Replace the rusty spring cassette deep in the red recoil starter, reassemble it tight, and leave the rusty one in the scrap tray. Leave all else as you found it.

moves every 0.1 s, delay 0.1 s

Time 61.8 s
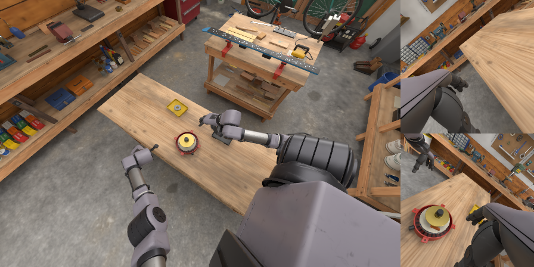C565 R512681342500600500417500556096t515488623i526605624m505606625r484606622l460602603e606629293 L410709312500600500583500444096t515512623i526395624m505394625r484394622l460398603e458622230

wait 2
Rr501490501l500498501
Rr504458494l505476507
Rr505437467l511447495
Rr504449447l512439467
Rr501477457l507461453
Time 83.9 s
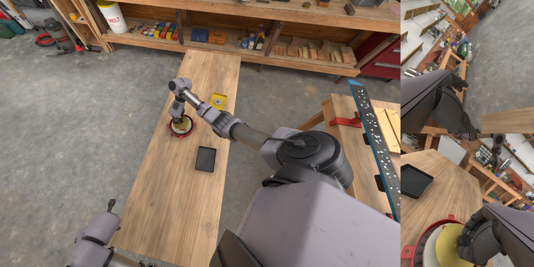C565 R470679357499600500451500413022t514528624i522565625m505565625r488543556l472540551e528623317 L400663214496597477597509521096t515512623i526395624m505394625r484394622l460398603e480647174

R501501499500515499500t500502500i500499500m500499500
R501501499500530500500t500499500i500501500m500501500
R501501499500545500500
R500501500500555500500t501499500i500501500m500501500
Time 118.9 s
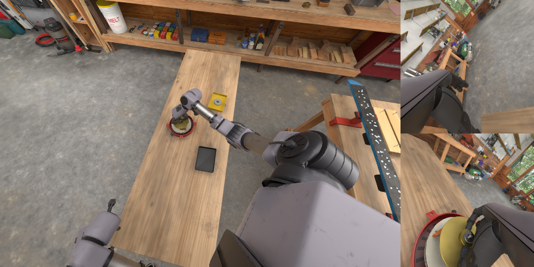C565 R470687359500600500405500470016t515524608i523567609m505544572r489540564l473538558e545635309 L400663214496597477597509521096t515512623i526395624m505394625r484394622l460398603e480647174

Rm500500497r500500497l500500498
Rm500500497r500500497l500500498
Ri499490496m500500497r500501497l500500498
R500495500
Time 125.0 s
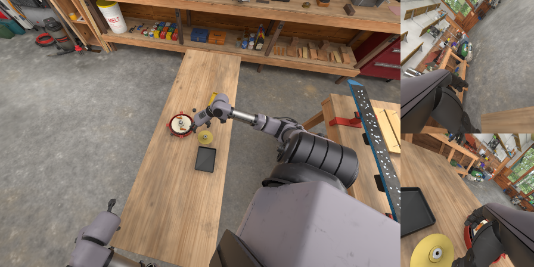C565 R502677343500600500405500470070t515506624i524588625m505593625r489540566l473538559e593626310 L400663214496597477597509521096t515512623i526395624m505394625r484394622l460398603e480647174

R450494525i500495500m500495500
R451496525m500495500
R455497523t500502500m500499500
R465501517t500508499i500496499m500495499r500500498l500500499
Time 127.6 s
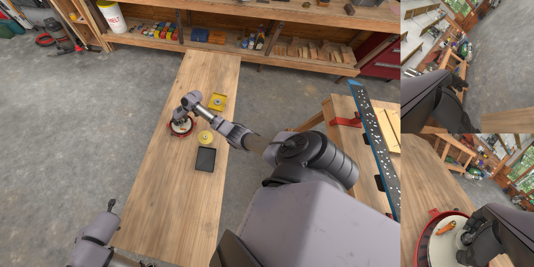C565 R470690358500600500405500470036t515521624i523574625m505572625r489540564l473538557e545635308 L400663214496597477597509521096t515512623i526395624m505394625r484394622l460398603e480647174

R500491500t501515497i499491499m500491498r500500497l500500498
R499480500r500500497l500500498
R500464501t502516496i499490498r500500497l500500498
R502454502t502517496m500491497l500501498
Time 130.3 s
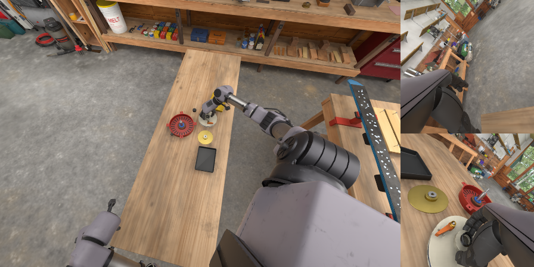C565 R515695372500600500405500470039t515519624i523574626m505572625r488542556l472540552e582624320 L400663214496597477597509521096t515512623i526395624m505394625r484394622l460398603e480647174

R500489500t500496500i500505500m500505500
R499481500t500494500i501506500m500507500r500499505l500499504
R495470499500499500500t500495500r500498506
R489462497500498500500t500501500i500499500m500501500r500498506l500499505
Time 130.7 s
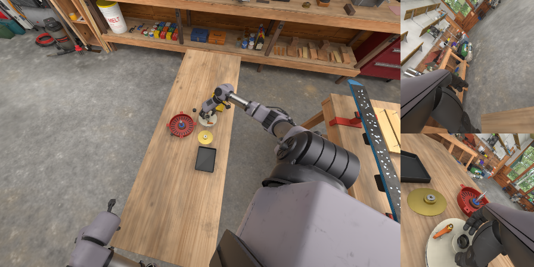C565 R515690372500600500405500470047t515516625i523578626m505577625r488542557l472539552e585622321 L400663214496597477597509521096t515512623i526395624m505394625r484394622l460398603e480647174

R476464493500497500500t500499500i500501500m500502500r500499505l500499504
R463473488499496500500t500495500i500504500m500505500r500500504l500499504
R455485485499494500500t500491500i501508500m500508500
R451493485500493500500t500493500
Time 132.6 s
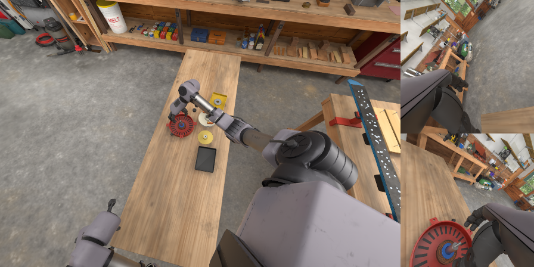C565 R470675358500600500412500452066t515506625i524587626m505587625r489540566l473538560e543632314 L400663214496597477597509521096t515512623i526395624m505394625r484394622l460398603e480647174

hold
hold
R499508499
R499517498t500501500m500498500
R499529498t500504500i500497500m500496500
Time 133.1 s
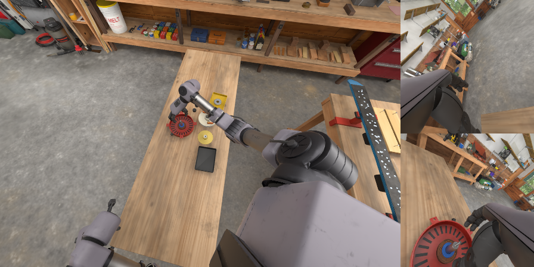C565 R470676359500600500412500452066t515506625i524587626m505587625r489540566l473538560e543632314 L400663214496597477597509521096t515512623i526395624m505394625r484394622l460398603e480647174

R500537500t500505500i500499500m500498500
R500539500t500501500i500501500m500499500
R500534500t500502500i500499500m500497500
R500524500t500504500i499495500m500495500
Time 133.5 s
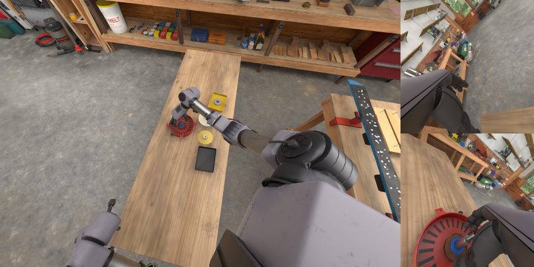C565 R470691358500600499412500452060t515510625i524586626m505585626r489540566l473538560e540632312 L400663214496597477597509521096t515512623i526395624m505394625r484394622l460398603e480647174

R500515500t500504500i499491500m500495500
R500508500t500504500i500496500m500495500
Rt500499500i500500499m500499500
Rt500507499i500498499m500497499r500500499l500500499
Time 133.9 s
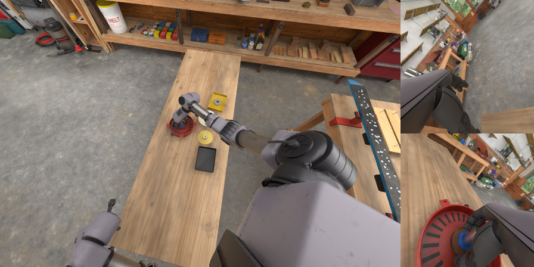C565 R470698358500600499412500452053t515512625i524580626m505580625r489540566l473538560e537632311 L400663214496597477597509521096t515512623i526395624m505394625r484394622l460398603e480647174

Rt501514498i500494499m500494498r500500497l500500497
Rt501519497i499492499m500492498
Rt501517498r500500497
Rt501518498i499490500m500490499r500500497l500500498
Rl500500498
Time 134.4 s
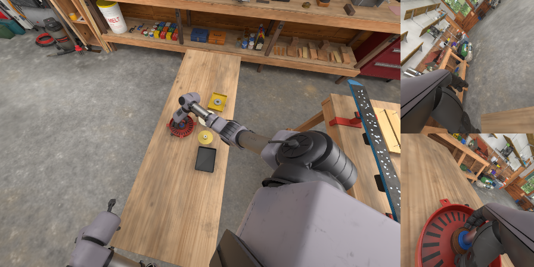C565 R470698358500600500412500452051t515514624i524580625m505580625r489540563l473538557e537632311 L400663214496597477597509521096t515512623i526395624m505394625r484394622l460398603e480647174

R500499500i499490499r500500497l500500498
R501492500i499491499m500491498r500501497l500500498
R500481500
R500467501r500501498l500501498
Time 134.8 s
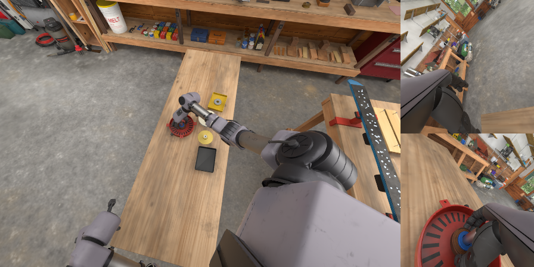C565 R470697358500600499412500452051t514513624i523579626m505579626r489540559l473538554e538632311 L400663214496597477597509521096t515512623i526395624m505394625r484394622l460398603e480647174

R501456500
R502451497500499500500r500501498l500501498
R506455491
R516475477499498500500
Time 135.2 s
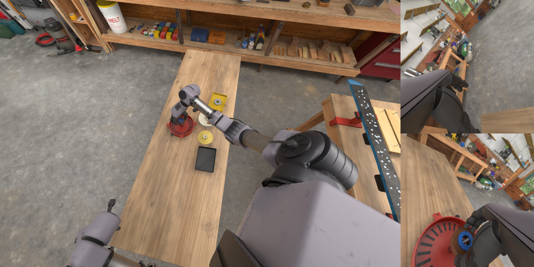C565 R470680358500600500413500451051t514513624i523579626m505579625r488542557l473539552e543633312 L400663214496597477597509521096t515512623i526395624m505394625r484394622l460398603e480647174

R525496465499496500500t502519497r500501500l500501499
R530510457499495500500
R530512458499496500500
R529513458499496500500
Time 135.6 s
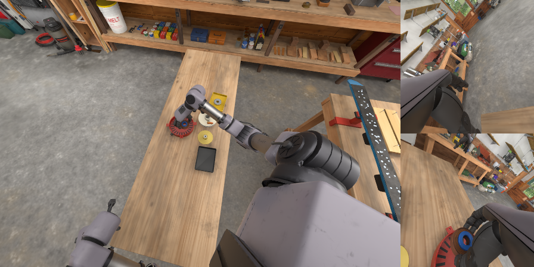C565 R479675345500600500415500447051t514513624i523579626m505579625r488543556l472540551e558637308 L400663214496597477597509521096t515512623i526395624m505394625r484394622l460398603e480647174

R529513458499496500500
R530513458499496500500
R530513459500496500500
R529512459500496500500
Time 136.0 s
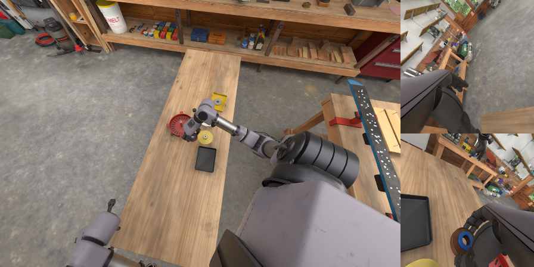C565 R492680327500600500418500443051t514513624i523579626m505579625r488543556l472540551e576640298 L400663214496597477597509521096t515512623i526395624m505394625r484394622l460398603e480647174

R528512458499496500500
R529512459499496500500
R527512461499496500500
R521509470500497500500
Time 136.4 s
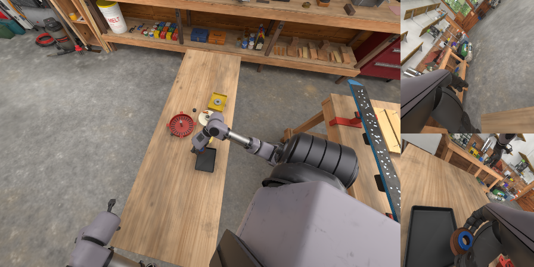C565 R504686309500600500422500438051t514513624i523579626m505579625r488543556l472540551e590639285 L400663214496597477597509521096t515512623i526395624m505394625r484394622l460398603e480647174

R514506480500498500500
R507503490
R503500496499499499500
R500499500t503518497
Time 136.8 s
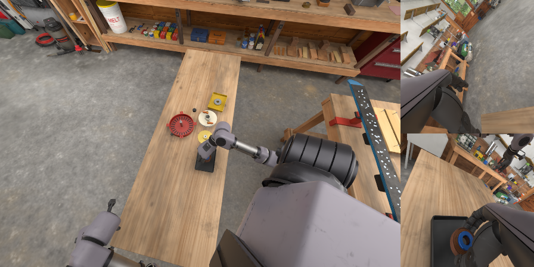C565 R511689299500600500424500435051t514513624i523579626m505579625r488543556l472540551e596638276 L400663214496597477597509521096t515512623i526395624m505394625r484394622l460398603e480647174

hold
hold
hold
R500506500
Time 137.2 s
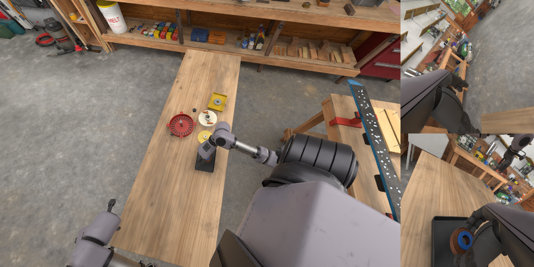C565 R511689299500600500424500435051t516513624i523579626m505579625r488543556l472540551e596639276 L400663214496597477597509521096t515512623i526395624m505394625r484394622l460398603e480647174

R500513499
R500518499
R500520500
R500516500
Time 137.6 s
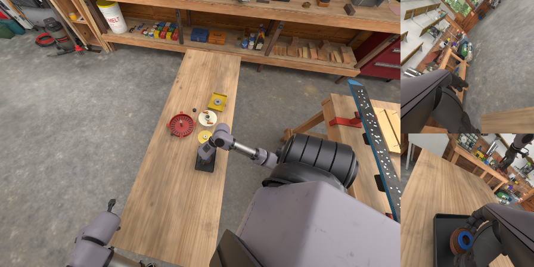C565 R511693299500600499424500435051t516513624i523579626m505579625r488543556l472540551e594640274 L400663214496597477597509521096t515512623i526395624m505394625r484394622l460398603e480647174

R500510500
Rt500519498
R500501500
hold
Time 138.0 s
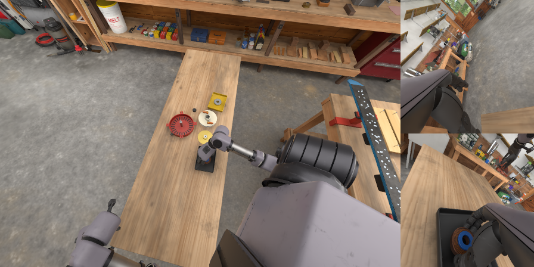C565 R511698299500600500424500435051t516513624i523579626m505579625r488543556l472540551e593641272 L400663214496597477597509521096t515512623i526395624m505394625r484394622l460398603e480647174

hold
Rt501510499i500496499m500496499
Rt501500500i500500501m500499500
R500499500t500499500i500501500m500501500
hold
R500498500t500499500i500501500m500501500
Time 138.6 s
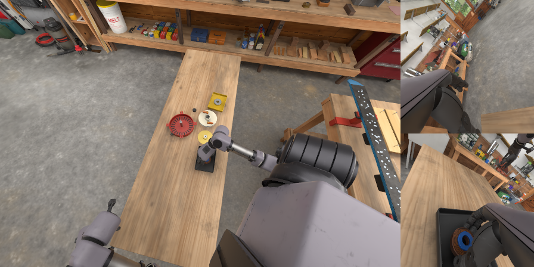C565 R511698299500600500424500435054t515511625i524580626m505580625r488543556l472540551e593641272 L400663214496597477597509521096t515512623i526395624m505394625r484394622l460398603e480647174

R500496500i500501500m500501500
R500491500t500496500i500505500m500505500
R501486500t500494500i501506500m500507500r500498504l500499504
R501483500t500496500r500497506
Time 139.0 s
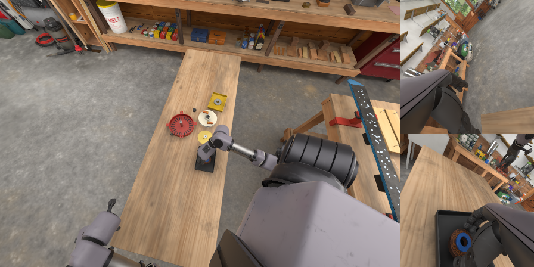C565 R511695299500600500424500435059t515509625i524584626m505583625r488543556l472540551e593640273 L400663214496597477597509521096t515512623i526395624m505394625r484394622l460398603e480647174

R500485500r500497507l500499504
R500490500r500499506l500499505
hold
Rl500499504
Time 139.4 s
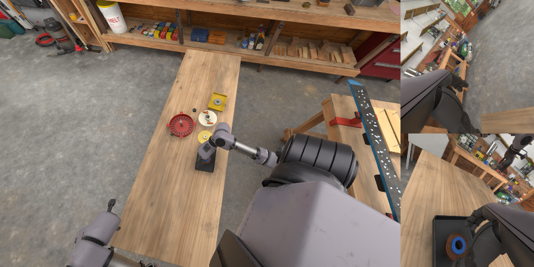C565 R511690299500600500424500435066t515506625i524587626m505587625r489540564l473538557e596639275 L400663214496597477597509521096t515512623i526395624m505394625r484394622l460398603e480647174

hold
hold
Rt500499500i500503500m500495499
Rt500493500i501509500m500478490
Rt500487500i501514500m500463472r500500501
